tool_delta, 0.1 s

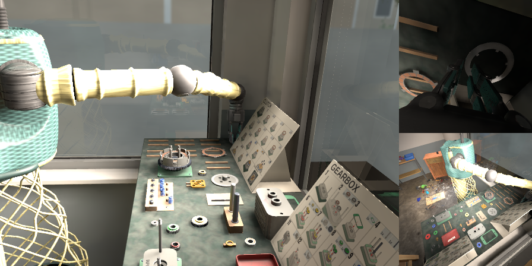R 191 605 1633, 0 98 -20, 100 1 4, 21. Base. Camera 640, 1 33 94, 100 -3 0

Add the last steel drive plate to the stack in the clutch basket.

R500500503 B500500500
